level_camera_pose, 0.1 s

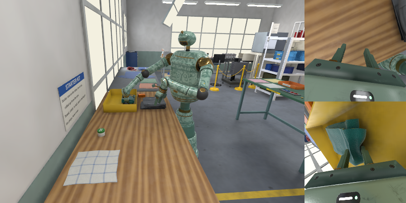R -272 669 1761, -6 73 68, 5 68 -73, 35. L 57 516 1303, -28 94 19, 55 0 83, 55. Base. Camera 1518, 1 36 93, 100 -2 0
R432667690494573568505568427035 L514629576472594519555500583055 B500500500

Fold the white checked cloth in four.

R432663687494573568505569427039
